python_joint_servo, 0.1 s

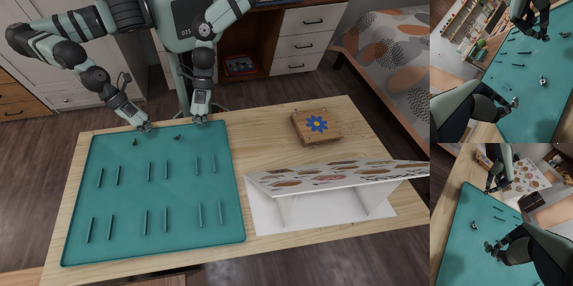R joints 123 90 64 134 59 2 -78, 386 -286 99, 0 0 -100, 83 55 0, 0, tips 12 34 104, 14 44 105, 5 38 53, -8 36 47. L joints 120 -3 67 108 51 15 -10, 425 -111 98, 0 0 -100, -85 53 0, 0, tips 12 -34 104, 14 -44 105, 6 -38 53, -8 -36 47. Torso joints 656. Base. Camera 829 -198 619, -49 17 -85, 38 92 -4
right.servo_j([2.150, 1.568, 1.117, 2.344, 1.029, 0.042, -1.370])
right.gripper.move(0.000)
right.move_thumb(0.012, 0.034, 0.104)
right.move_index(0.014, 0.044, 0.105)
right.move_middle(0.005, 0.038, 0.053)
right.move_ring(-0.008, 0.036, 0.047)
left.servo_j([2.091, -0.061, 1.165, 1.885, 0.886, 0.269, -0.175])
left.gripper.move(0.000)
left.move_thumb(0.012, -0.034, 0.104)
left.move_index(0.014, -0.044, 0.105)
left.move_middle(0.006, -0.038, 0.053)
left.move_ring(-0.008, -0.036, 0.047)
torso.move(0.656)
base.move(0.000, 0.000, 0.000)

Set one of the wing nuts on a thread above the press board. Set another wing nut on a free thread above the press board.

right.servo_j([2.150, 1.569, 1.117, 2.344, 1.029, 0.041, -1.371])
right.move_thumb(0.014, 0.045, 0.100)
right.move_index(0.016, 0.033, 0.101)
left.move_thumb(0.014, -0.044, 0.100)
left.move_index(0.016, -0.035, 0.101)
left.move_middle(0.005, -0.038, 0.053)
